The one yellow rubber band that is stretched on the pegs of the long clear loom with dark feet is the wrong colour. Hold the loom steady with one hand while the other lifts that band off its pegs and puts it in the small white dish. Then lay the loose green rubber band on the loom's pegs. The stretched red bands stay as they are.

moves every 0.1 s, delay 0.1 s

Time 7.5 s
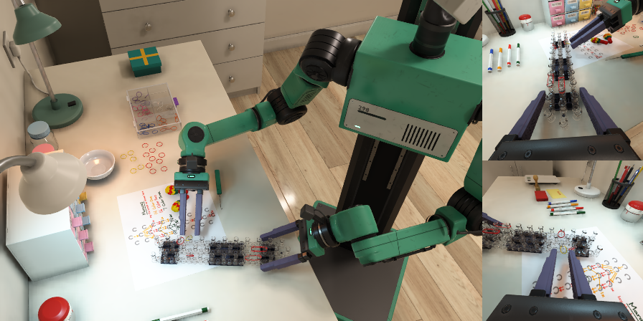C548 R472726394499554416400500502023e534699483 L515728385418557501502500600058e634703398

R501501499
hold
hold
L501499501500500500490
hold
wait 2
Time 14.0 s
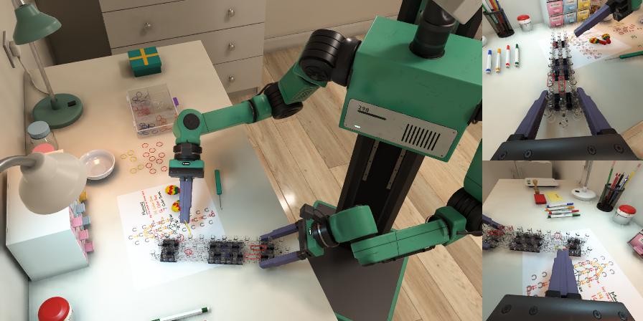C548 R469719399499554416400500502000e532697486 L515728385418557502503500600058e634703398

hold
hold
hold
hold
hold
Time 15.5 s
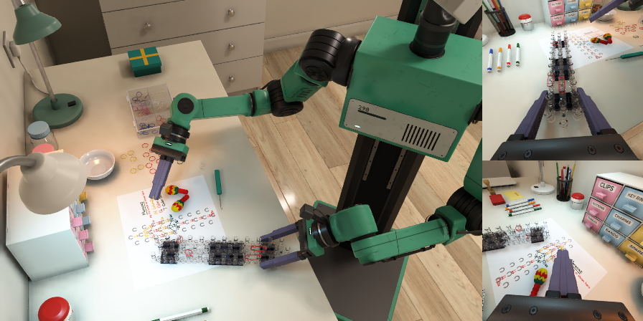C548 R444717419463555425411501545000e533696487 L515728385418558501502500600058e634702399

R468496527500519501500
R468496527500520501500
R468496528501520500500
R468495528501520500500e494500497
R468495528500520500500
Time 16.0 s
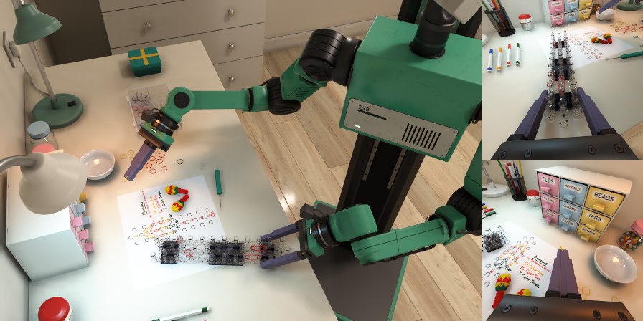C548 R427715433441555441430500571000e531695487 L515728385418558501502500600058e634702399

R469496528500519500500
R469496529501519501500
R470495528501519501500
R473495525500514500500
R478496520500509500500
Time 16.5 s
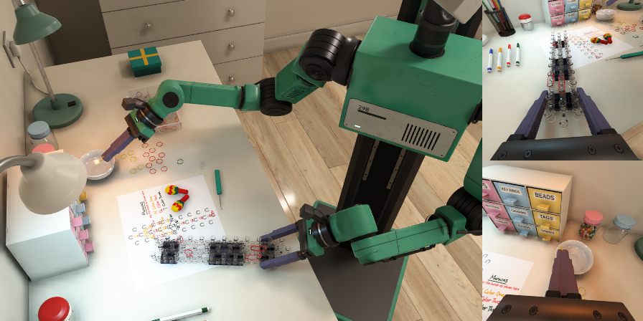C548 R411714447425555463456500590000e524694486 L515728385418558501502500600058e634703399

R488498512
hold
R501498501
hold
R501501501
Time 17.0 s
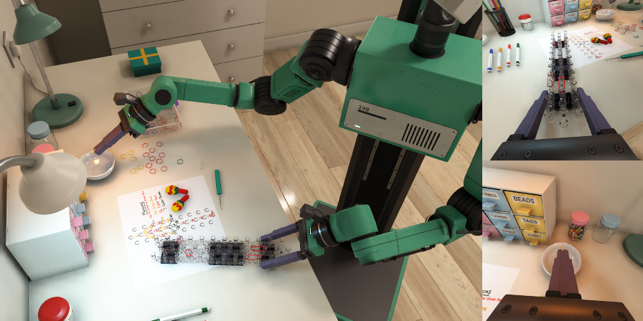C548 R407713450424555466459500591000e522693485 L515728385418558501502500600058e634703399

R497510500
R493519500
R493522499e496503490
R496522499
R498518500
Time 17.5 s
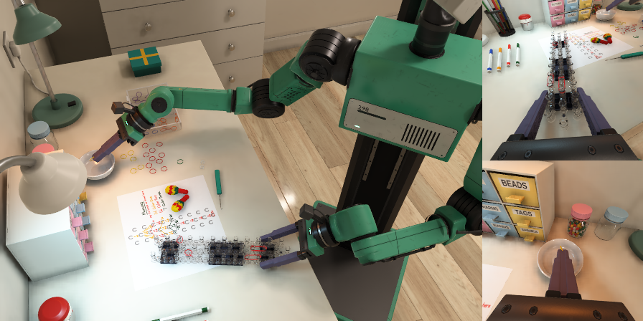C548 R404723450424555466459500591000e521694482 L515728385418558501502500600058e634703399

R499513500
R500507500
R501502500500500500510
R501498500500500500507
hold
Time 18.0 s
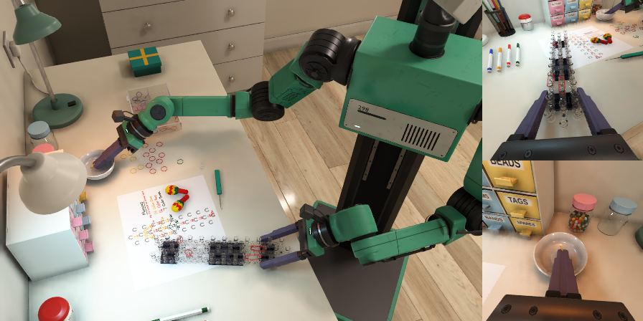C548 R403727450424556466459500591007e521694481 L515728385418558501502500600058e634703399

hold
hold
hold
R501499501500500500518
hold
hold
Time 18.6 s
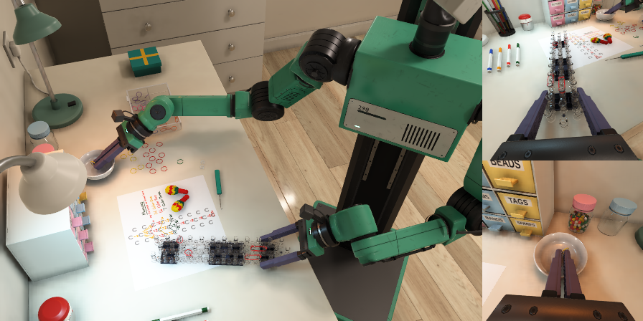C548 R403727450424556466459500591021e520694481 L515728385418558501502500600058e634703399

hold
hold
hold
hold
hold
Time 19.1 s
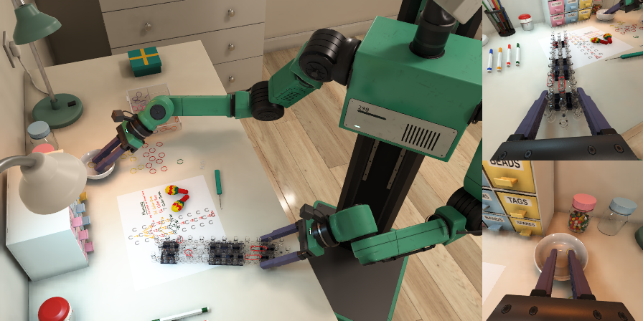C548 R403727450424556466459500591022e520694481 L515728385418558501502500600058e634703399

hold
hold
hold
hold
hold
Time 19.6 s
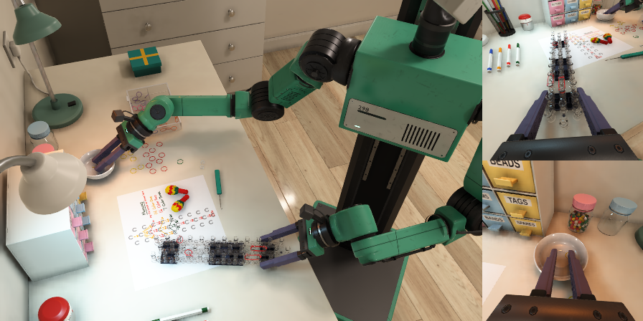C548 R403727450424556466459500591022e520694481 L515728385418558501502500600058e634703399

R502486500
R505474501
R516469504
R528472506
R540483507500498499500e531507513
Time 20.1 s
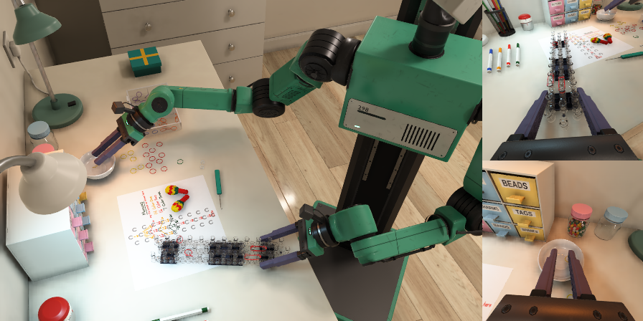C548 R408717451424556466460500591022e525694486 L515728385418558502502500600058e634703399

R548494508501497498500e539507512
R552500509501496498500
R553502509501495498503
R553503509501495497500
R551503509501495497500
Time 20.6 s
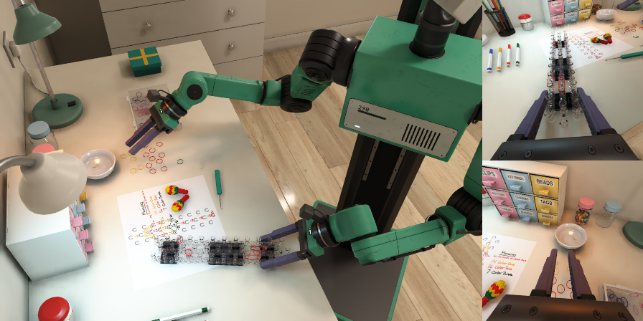C548 R434715455428559463454499589022e548695493 L515728385418558501502500600058e634703399

R547506508501495497500
R542509507501496498500
R536511505501497498500
R530512504500497498500
R523511504
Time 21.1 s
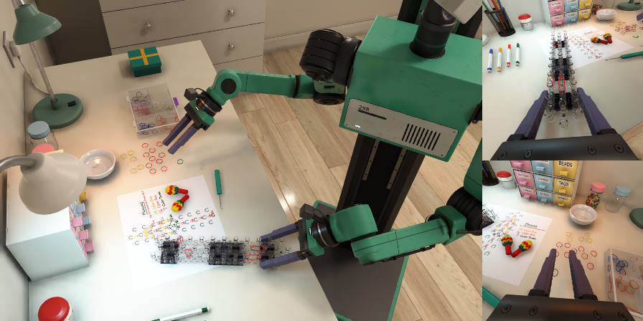C548 R456719459433562460448500586025e568691494 L515728385418558501502500600058e634703399

R517510504500499499500
R510505502
Re503502496
R501500500
hold
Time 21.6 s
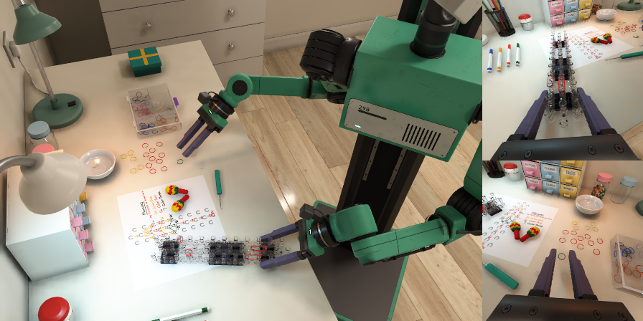C548 R461723460434563459447500585025e572690492 L515728385418558501502500600058e634703399

hold
hold
R498506498
R495513496
R494515496
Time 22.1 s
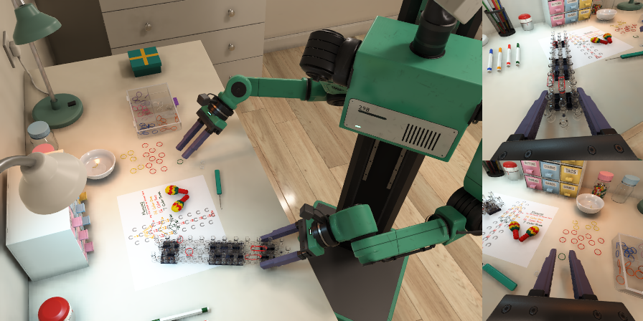C548 R460726459434563459447500585025e571691491 L515728385418558501502500600058e634703399

R496513496
R498510497
R499507499
R500503500
hold
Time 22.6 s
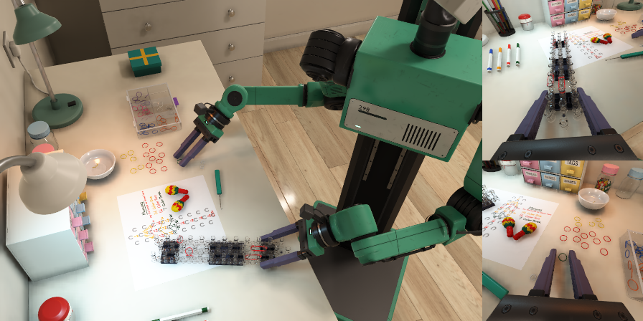C548 R459730458434563459447500585025e570693490 L515728385418558501502500600058e634703398

hold
hold
hold
R500501500500500500484
hold
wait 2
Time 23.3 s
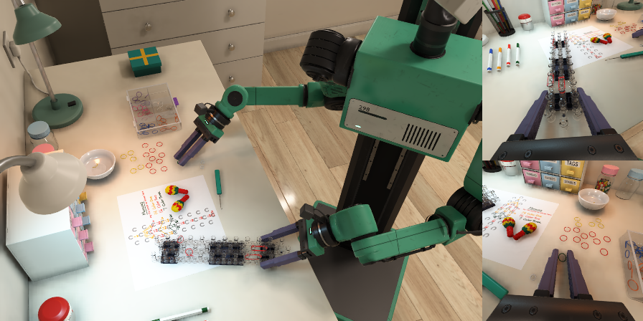C548 R459730458434562458447500585008e570693490 L515728385418558502502500600058e634703398

R500501501501500499497
hold
R500501501500500500507
hold
hold
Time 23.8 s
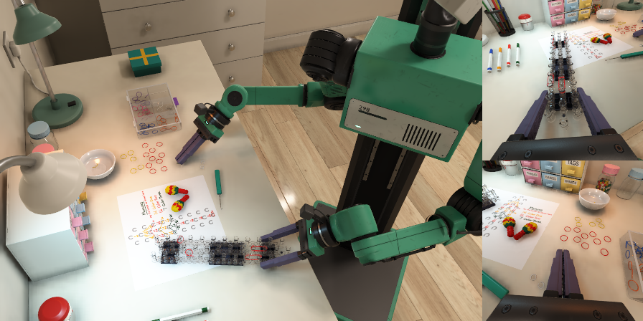C548 R459730458434562459447500585006e570693490 L515728385418558501502500600058e634703398

hold
R501500500
R502495501
R504489502
R506482504
R508480505
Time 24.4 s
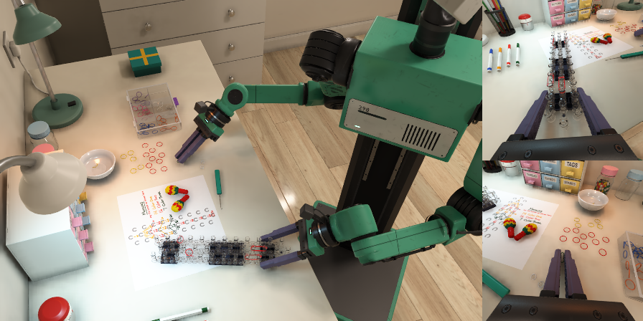C548 R459727458434563459447500585007e571691491 L515728385418558501502500600058e634703399

R508480505
R508482504
R505489502
R503496501
hold
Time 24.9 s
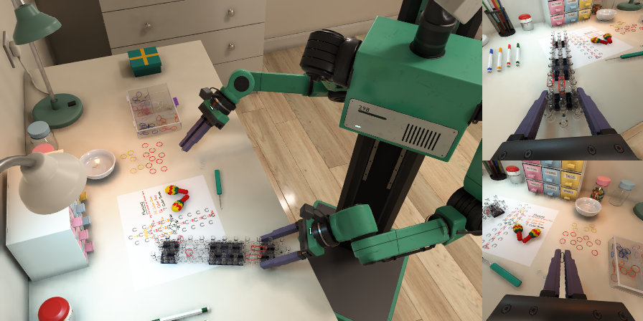C548 R463719460434563459447500585007e573689493 L515728385418558501502500600058e634703399

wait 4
R500500500
hold
hold
hold
R508498485500499500500
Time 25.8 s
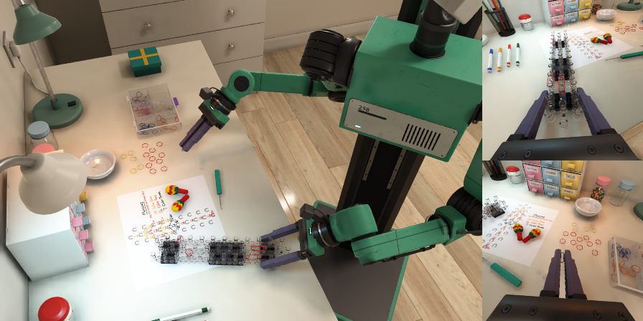C548 R463720460434563459447500585007e573689493 L515728385418558501502500600058e634703399

R515496469500497500500e507494502
R519495460500494500500e506492505
R521495456500491500500e501492510
R523495454500490500500e499496506
R523495453500490500500e498502499
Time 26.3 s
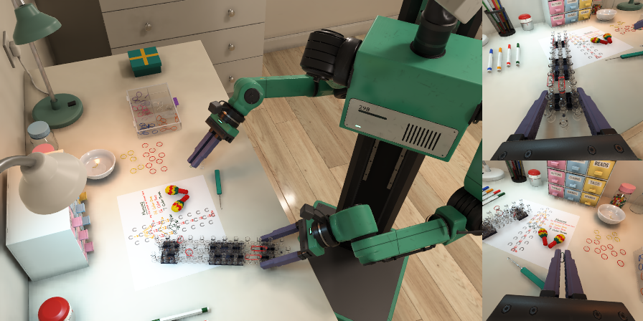C548 R472718439439563452437500578007e575686495 L515728385418558501502500600058e634703399

R523495453499490500500
R523495453499490500500
R522495453500490500500e486507502
R522495454500489500500e481509502
R523495455499489499500e484513493
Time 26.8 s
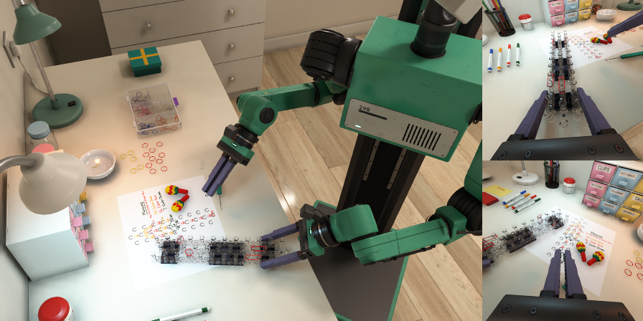C548 R484715414449562441424499566007e571690493 L515728385418558501502500600058e634703399

R522495456499490500500e486515486
R518496459500491500500e486515483
R514498463500492500500e484515481
R507501468500493500500e482514482
R501504473500495500500e482512483
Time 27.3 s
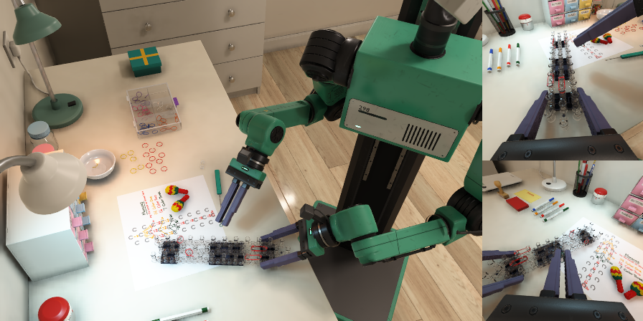C548 R492715392458562434415499553007e563698484 L515728385418558502502500600058e634703399

R496505478499497499500e485509485
R495505485
R497503493
hold
R501499501500500501500
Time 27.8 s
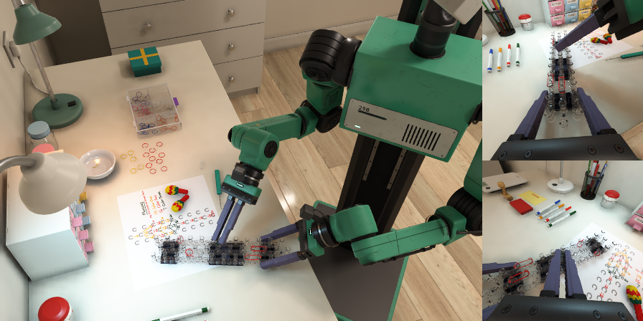C548 R490717385461562432414501551007e558701479 L515728385418558502502500600058e634703399

hold
hold
R499503498
R498507497
R498508497
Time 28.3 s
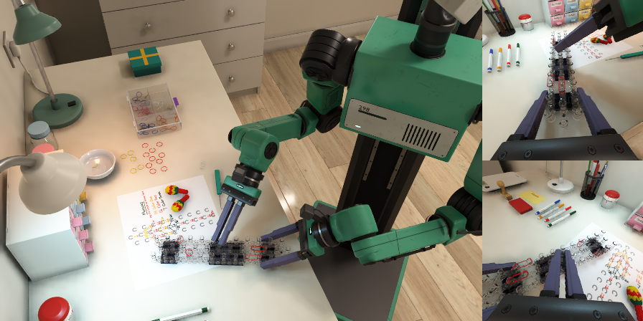C548 R489719384460562433414500551007e558701478 L515728385418558501502500600058e634703399

R499506498
hold
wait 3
R501500501500500500517 L501499500500500500522
hold
hold
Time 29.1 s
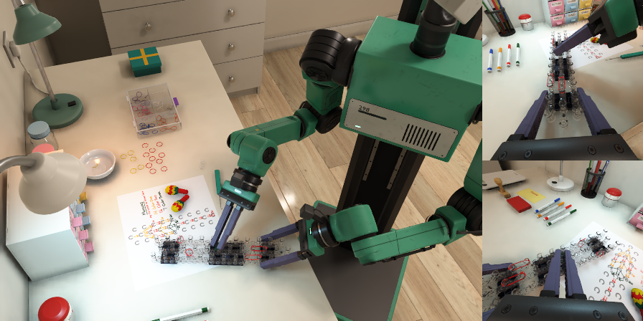C548 R489720384460562433414500551009e558701478 L515728385418558502502500600059e634703398

R500499500
R500497500 L501498501
R501491502 L504491501
R502484505500500500503 L507484501
R501478509501500499500 L511477501
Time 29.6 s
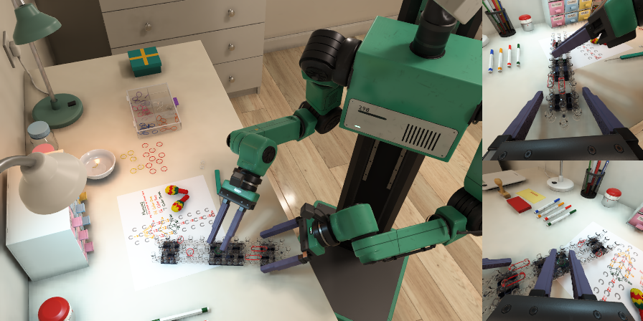C548 R489718384460562433414500551027e557701478 L516726385418558501501500600080e635702398

R499474512502500499507 L513472500
R497474515503500499500 L514470500
R496476517503500498506 L514471500e506499498
R496479516503500498500 L514474500e505500499
R496483514 L511479501
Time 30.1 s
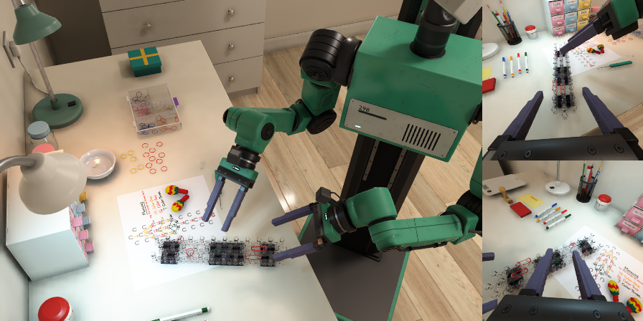C548 R487706392462566435414500551040e551702478 L523711385418558501501500600080e639702396

R498490508502500499500 L506487501
R500496503501500500500
L501499500
hold
hold
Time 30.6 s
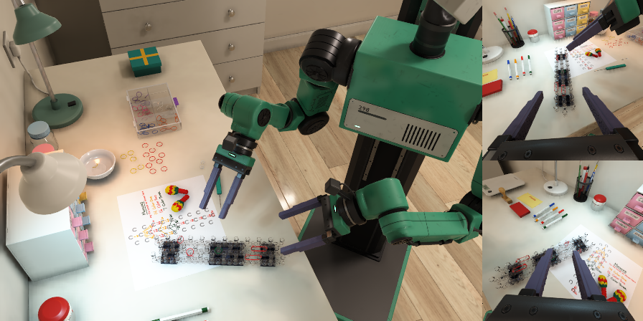C548 R486702394462568437414500551040e549702477 L525707385418558501501500600080e639702396

hold
R500499500
hold
hold
hold
hold
